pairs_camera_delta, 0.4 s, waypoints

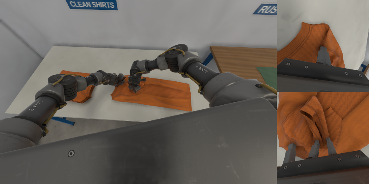R -44 -21 845, -11 34 93, 61 77 -21, 25. L -136 -105 902, 28 -6 96, 67 -70 -24, 0. Base. Head -12 62. Camera 767, 0 -47 -88

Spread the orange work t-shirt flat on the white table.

R: position x=-1 y=+1 z=+2 rotation rx=+0.1 ry=+0.0 rz=+0.0 grip=-10 | L: position x=+0 y=+1 z=+2 rotation rx=-0.1 ry=-0.1 rz=+0.1 | base forward=+0 left=+0 turn_left=+0.0
